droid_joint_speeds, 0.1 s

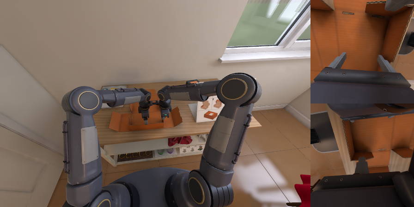R joints -2 35 17 100 -35 57 -48, 462 -124 84, 0 0 -100, 100 -5 0, 0. L joints -17 54 14 82 -34 60 -45, 504 -6 47, 0 0 -100, -100 4 0, 98. Torso joints 411. Base. Head -8 47. Camera 53 -11 675, 68 -9 -73, -14 -99 0

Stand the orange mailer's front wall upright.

[0.00, 0.00, 0.00, 0.00, 0.00, 0.00, 0.00, 0.99, 0.01, -0.48, 0.09, 0.29, 0.12, 0.20, -0.06, 0.43, 0.001, 0.000, 0.000, 0.00, 0.00, 0.00]
